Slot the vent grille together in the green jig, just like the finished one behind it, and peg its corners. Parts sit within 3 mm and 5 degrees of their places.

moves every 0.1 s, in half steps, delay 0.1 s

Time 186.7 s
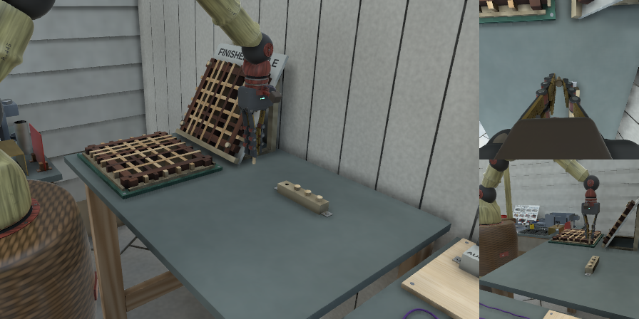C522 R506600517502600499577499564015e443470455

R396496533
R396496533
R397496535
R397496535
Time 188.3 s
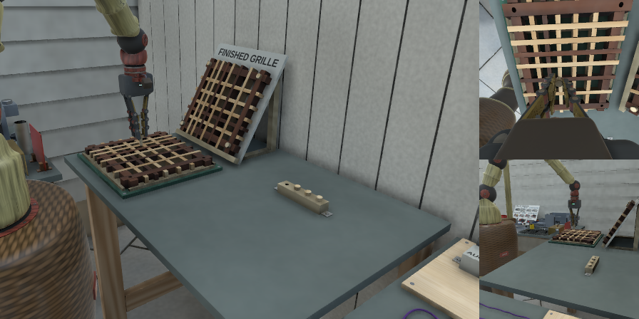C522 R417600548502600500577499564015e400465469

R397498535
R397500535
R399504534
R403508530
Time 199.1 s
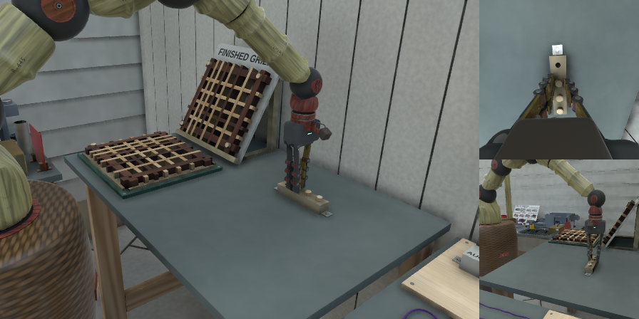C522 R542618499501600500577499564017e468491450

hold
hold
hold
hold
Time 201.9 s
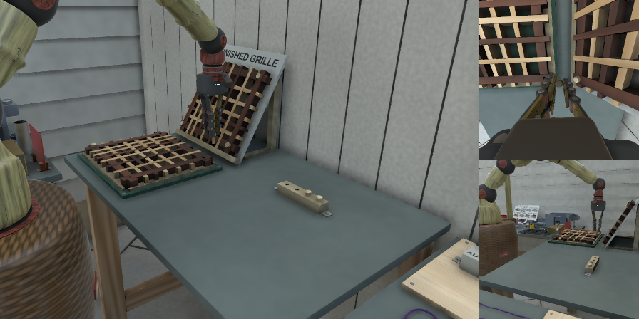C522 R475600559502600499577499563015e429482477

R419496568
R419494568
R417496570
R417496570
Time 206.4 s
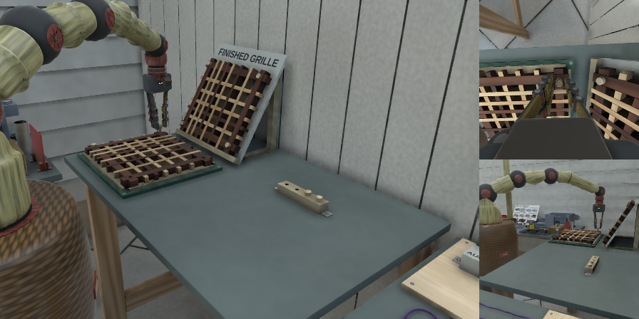C522 R427610602501600499577499563025e408513502

R499492496
R498482494503500500500
R498478494503500500474
hold
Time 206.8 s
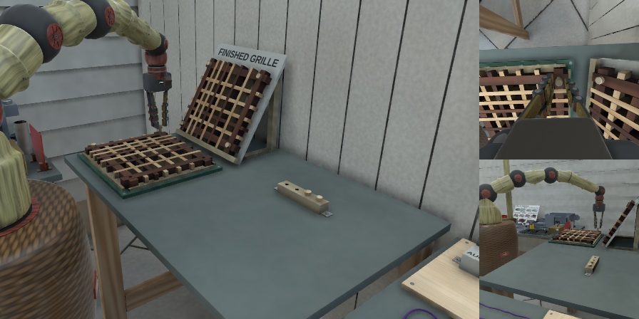C522 R427608602501600501577499563025e408510501

hold
hold
hold
hold
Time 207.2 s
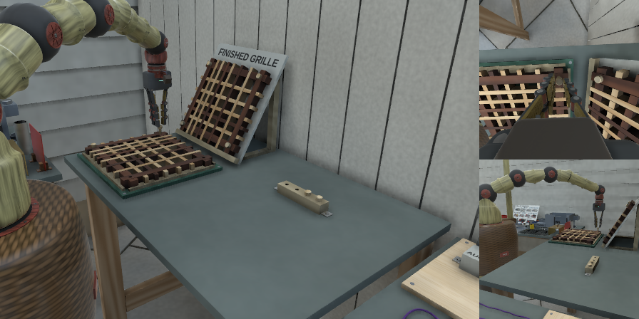C522 R427608602501600500577499563007e408511501

hold
hold
R498500494
R498508497
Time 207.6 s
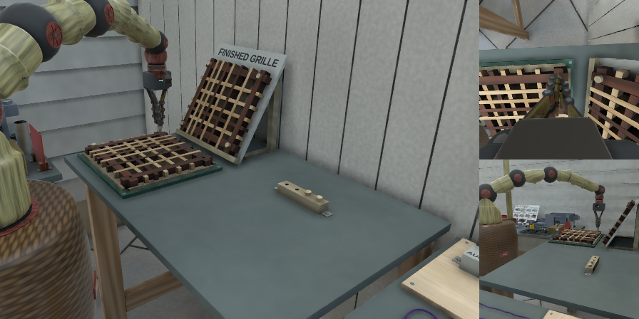C522 R427608602501600500577499563000e408511501

R498514497
R498516497
R498524494
R498530494
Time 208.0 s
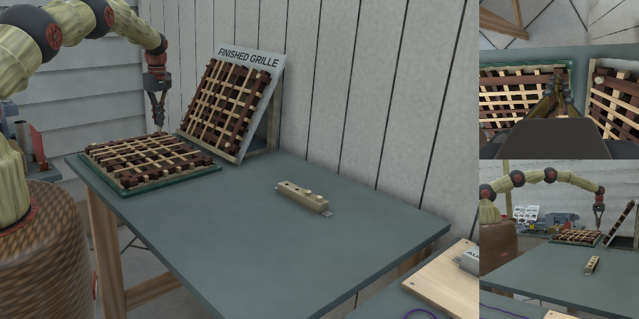C522 R427610602501600501577499563000e408513502

R499530496
R499526496
R498524494
R497520492
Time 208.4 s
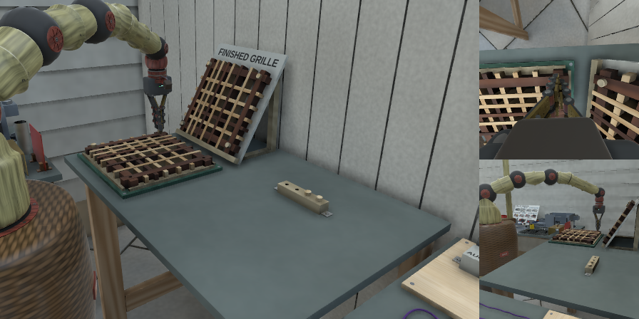C522 R427613603501600501577499563000e408515502

R497518492
R497516492
R499518491
hold
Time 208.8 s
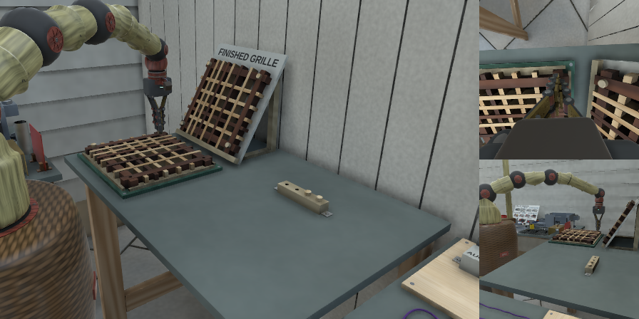C522 R427614603501600501577498563000e408515502

hold
R499498491500500500520
R502480486
R525466462
R550456437500500500500
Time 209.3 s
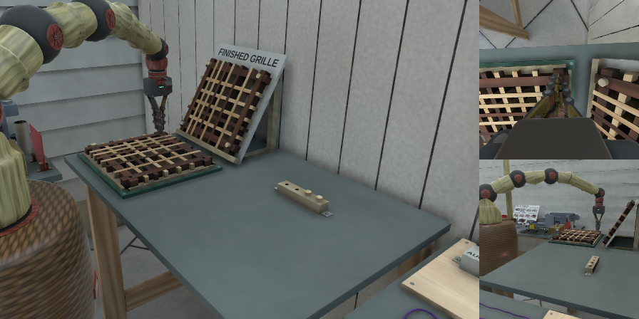C522 R429612600501600501577499563002e409509500

R568464416
R572482411
R574494415
R574498417
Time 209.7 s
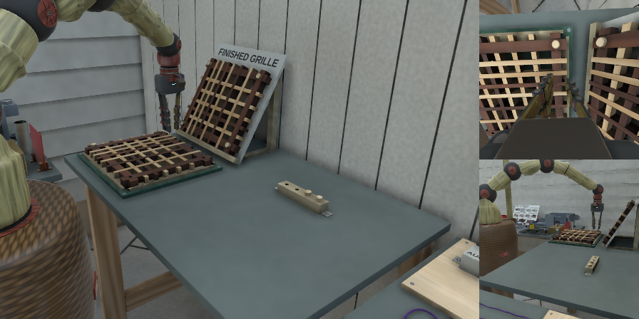C522 R445607582501600501577499563026e417493490

R575496416
R576496413499500498500
R577494415
R575496416
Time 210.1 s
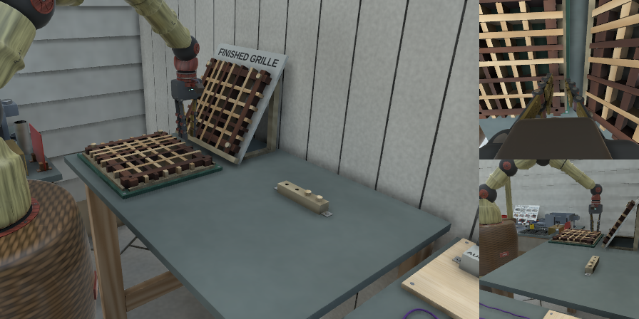C522 R462607564501600501577499564026e425484480

R576496418
R576496418
R578494419
R578496417
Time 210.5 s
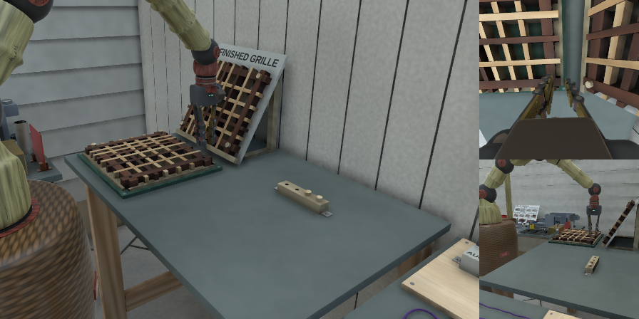C522 R479607547501600501577499564026e433479471

R578498417
R580496420
R582496422
R582496422
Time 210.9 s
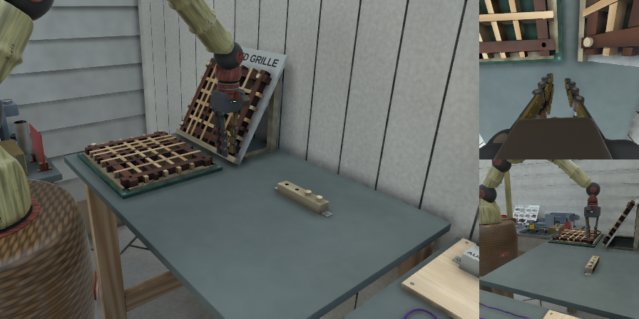C522 R496607530501600501577499564026e442477462

R581494424
R581496424
R584496425
R585496426
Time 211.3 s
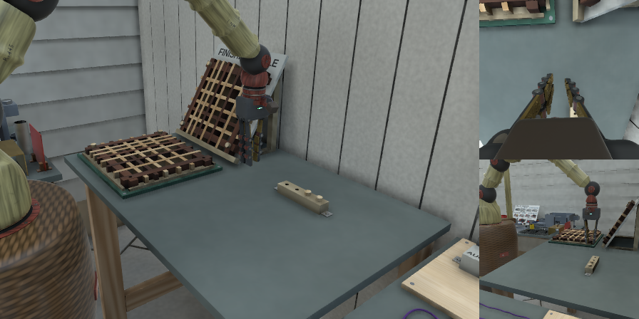C522 R514607514501600500577499564026e451478455

R586496428
R587498430
R588500434
R586504438
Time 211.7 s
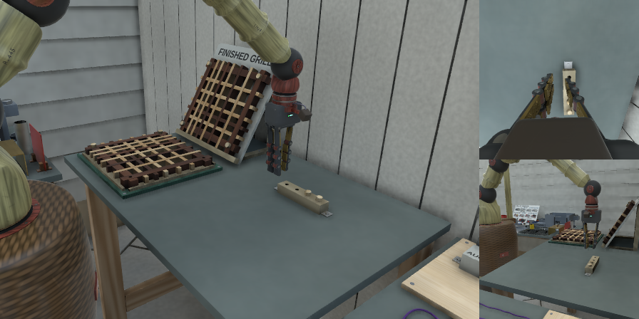C522 R534608499500600500577500564026e461481448

R576510448
R561514461
R537518476
R515518489
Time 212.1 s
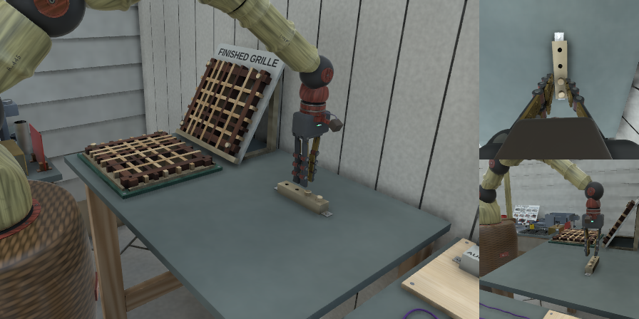C522 R548611491500600500577500564026e469488444

R502508496
R499500498
hold
hold
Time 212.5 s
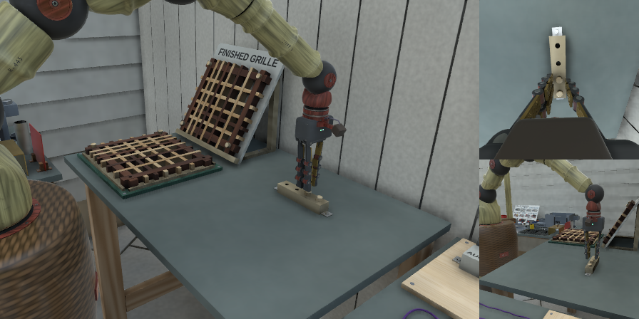C522 R548613491501600500577499564026e470489445

R498512497
R498526497
R498526497
R500512497
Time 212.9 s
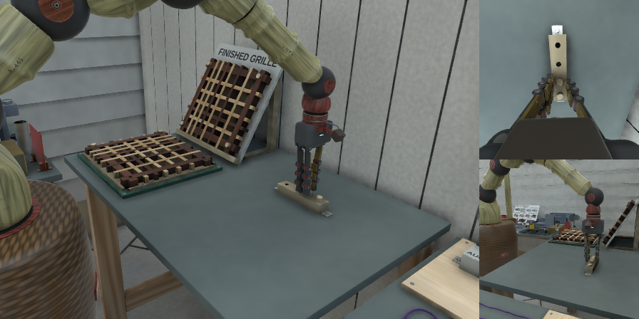C522 R548618491501600500577500564026e471492445

hold
hold
R499496498500500500474
hold
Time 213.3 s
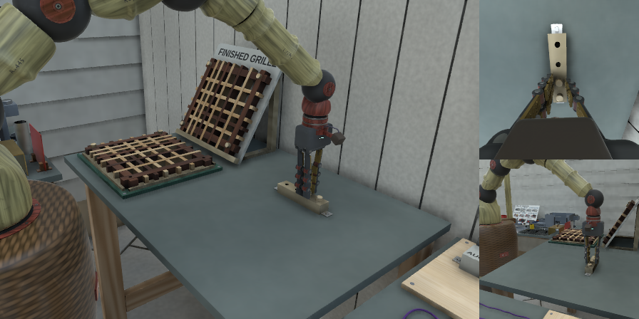C522 R548618491501600500577499564026e471492445

hold
R498496497
hold
hold
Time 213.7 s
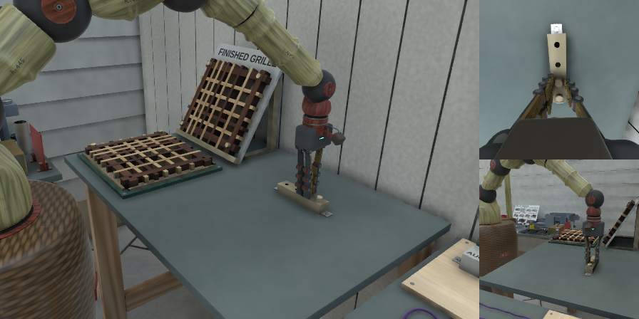C522 R548618491501600500577500564017e471492445

hold
hold
hold
hold
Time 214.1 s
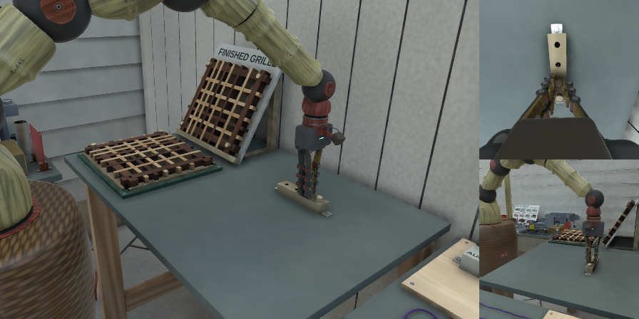C522 R548618491501600500577500564015e471492445

hold
hold
R498482497
R498466497
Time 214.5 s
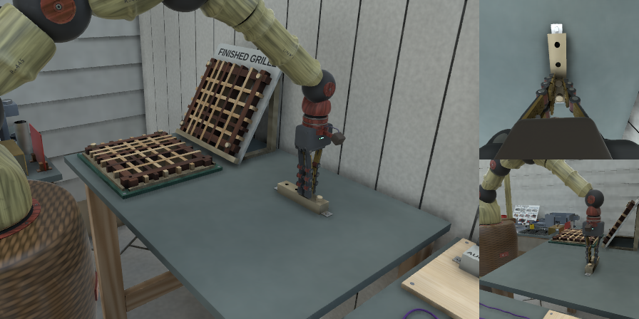C522 R548617491501600500577500564015e471492445

R499448498
R494438499
R478436514
R458442528
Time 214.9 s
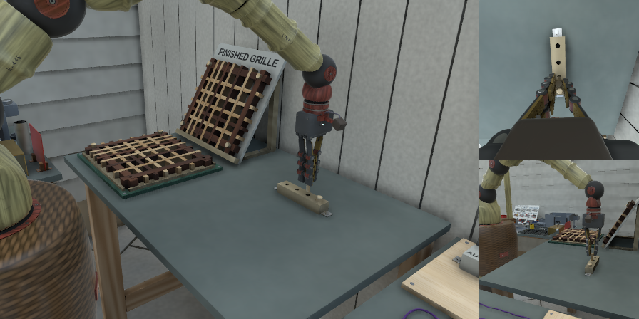C522 R547606492501600500577499564015e467485444

R436458544
R419474556
R410488560
R412494559
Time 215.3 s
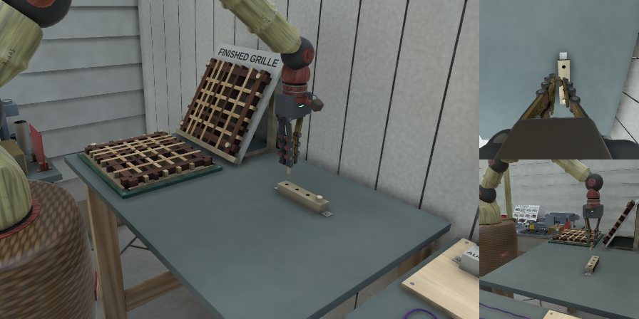C522 R531600503502600499577499564015e457477449

R413496558
R414494559
R412496559
R410496560
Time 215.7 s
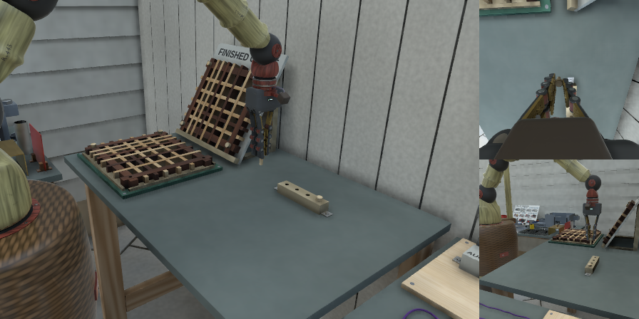C522 R512600517502600499577499564015e448474455

R411496562
R414494562
R412498559
R413500558
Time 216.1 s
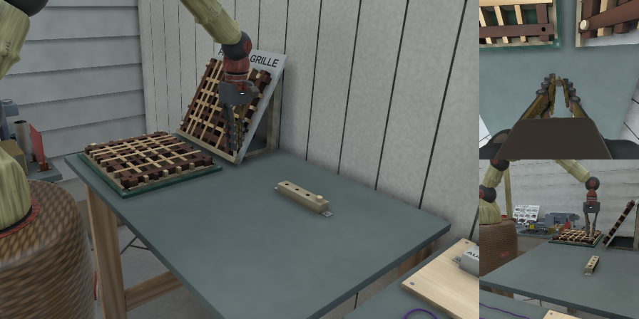C522 R491600532502600499577499564015e438473461

R415504556
R419508556
R431516545
R449522532
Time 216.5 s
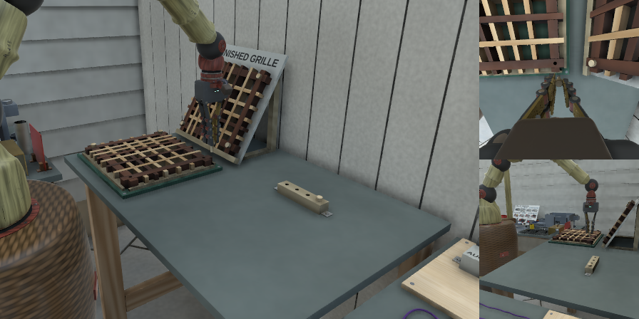C522 R476603543502600499577499564015e431474468

R472522515
R489518505
R497510500
hold
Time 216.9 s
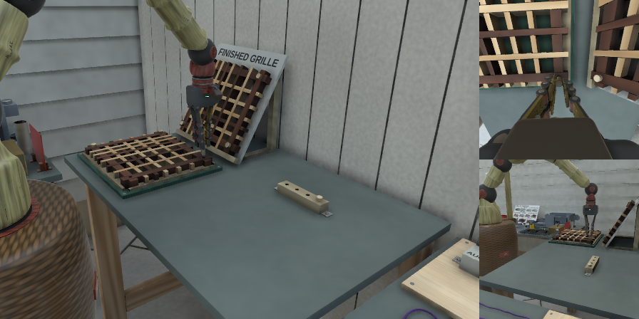C522 R473608545501600500577499564015e430477470

hold
hold
R498498497
R499502498
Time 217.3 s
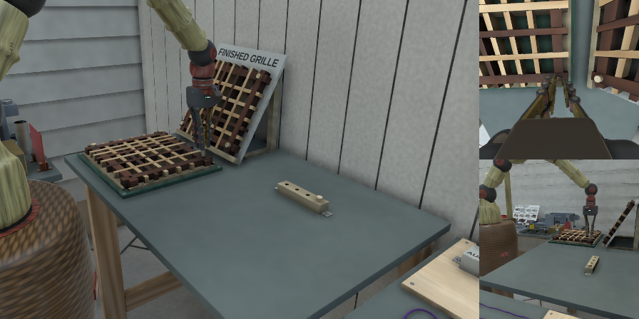C522 R472608545501600500577499564015e430477470

R499504498
R499506498
R498508497
R498510497
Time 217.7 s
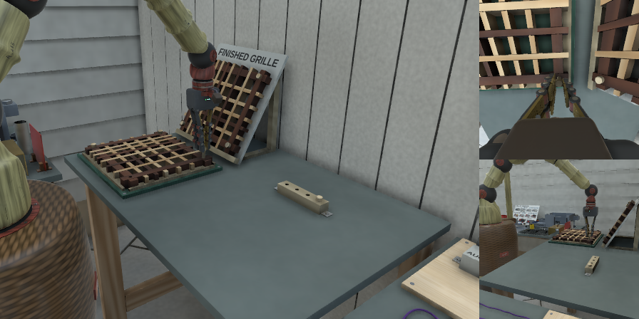C522 R472609545501600500577499564015e430478471

R498516497
R498520497
R499516498
hold
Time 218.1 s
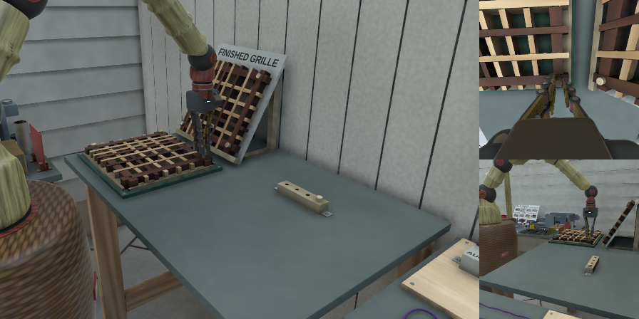C522 R472611546501600500577499564015e431479472

hold
hold
R499496498
hold
hold
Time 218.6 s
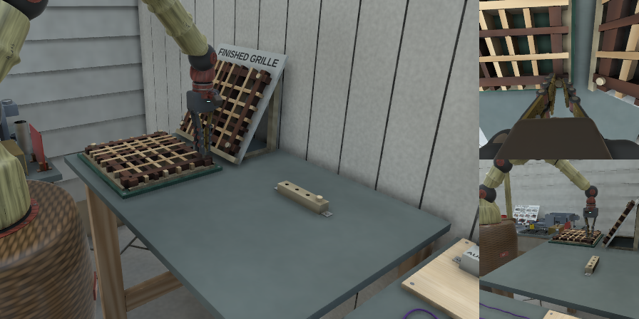C522 R472611546501600500577500564015e431479472

hold
R498496497500500500500
hold
hold
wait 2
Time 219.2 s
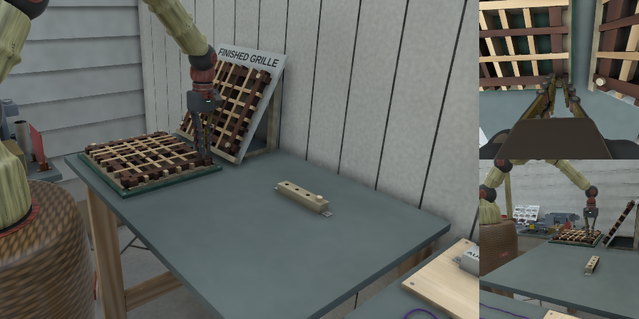C522 R472611546501600499577500564015e430479472

R498496497500500500511
hold
hold
hold
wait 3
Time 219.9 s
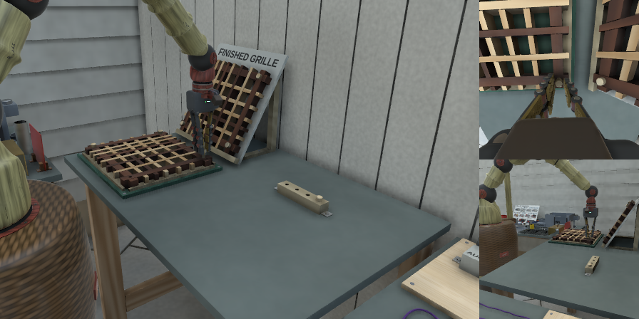C522 R472611546501600499577500564026e430479472

hold
R499490496502500499500
R498480494
R498478494502500499474
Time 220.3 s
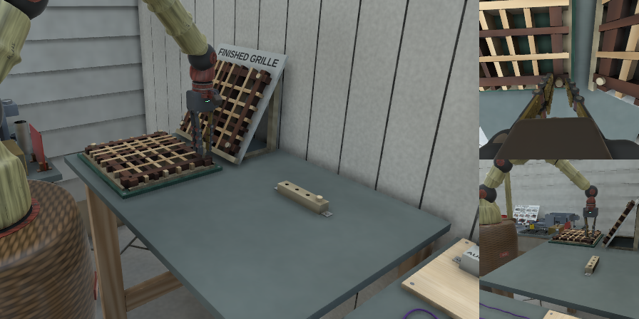C522 R472610545501600500577499564026e430478471

hold
R499494498
hold
hold
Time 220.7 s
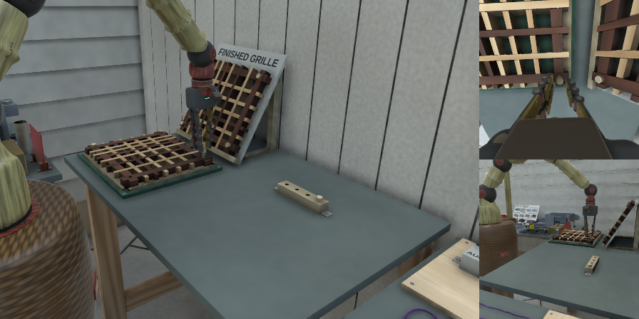C522 R472608545501600500577499564025e430477470

hold
hold
hold
hold
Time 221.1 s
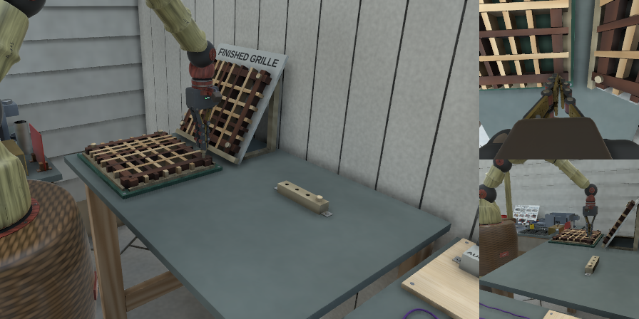C522 R472608545502600500577499564000e430477470

hold
R498502497
R498510497
R498518497
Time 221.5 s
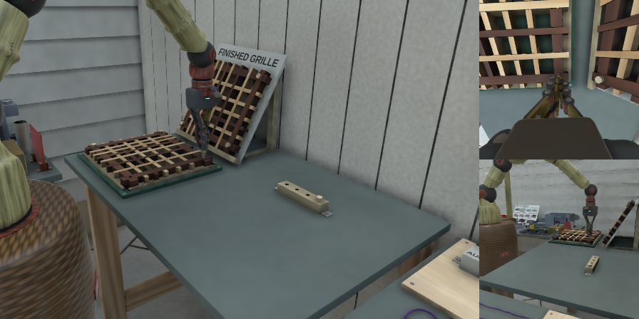C522 R472609545502600500577499564000e430478471

R499520498
R500528497
R500530497
R499528496
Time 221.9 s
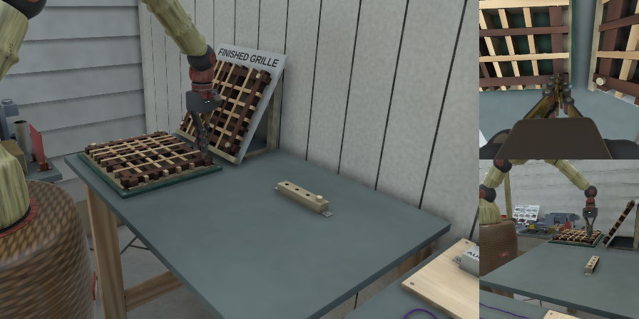C522 R472612545502600500577499564000e431480472

R496522495
R496518495
R496516495
hold
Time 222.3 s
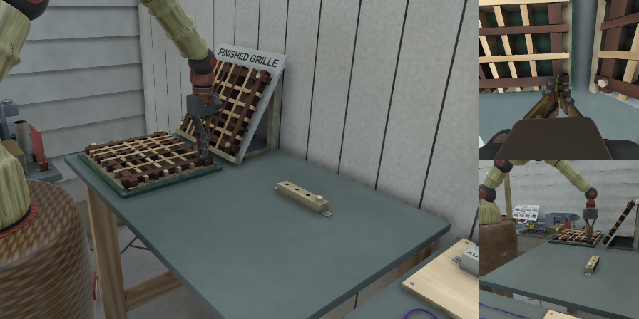C522 R473614546502600500577498564000e431481473

R496518495
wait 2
R496498495500500500520
R500482490
R528466470
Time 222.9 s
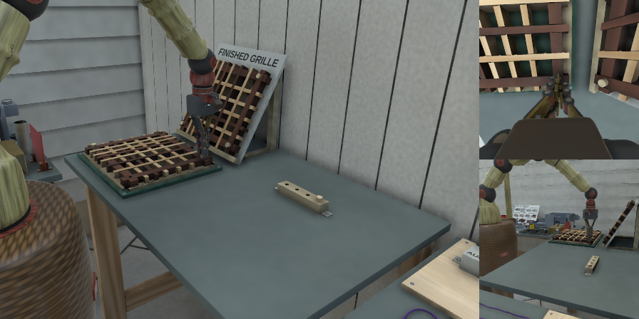C522 R473613545501600500577499564000e431480472

R559456448
R579468431
R586484428
R589494431
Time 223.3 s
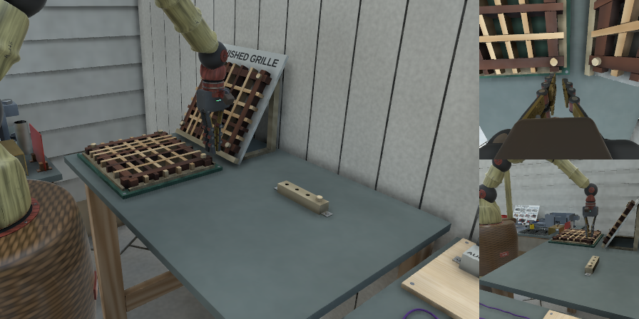C522 R486607534501600500577499564023e438476464

R588496434
R587496432
R587496430
R586496428
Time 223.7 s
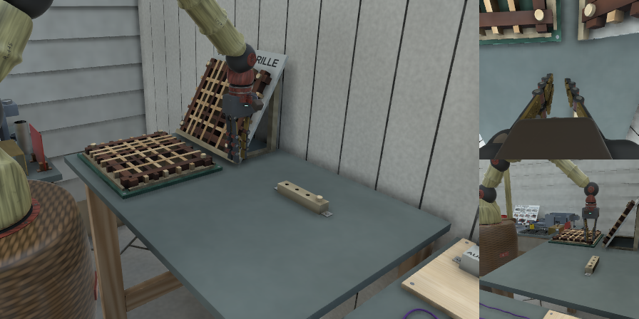C522 R505607520501600500577499564026e447476457

R586498428
R587496430
R587496430
R586498431
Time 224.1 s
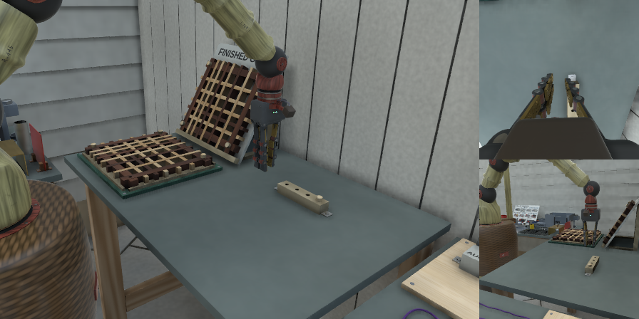C522 R525607505501600500577499564026e457479450

R586498431
R586500431
R582504433
R571510444
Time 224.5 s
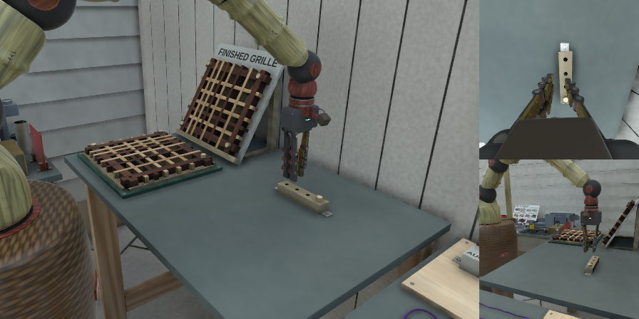C522 R544608491501600500577499564026e467485443

R554514456
R530518473
R512516486
R501510494
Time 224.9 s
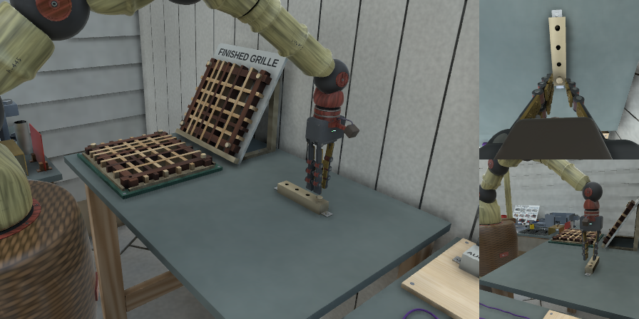C522 R554612483501600500577499564026e473490441

hold
hold
R499510498
R499524498
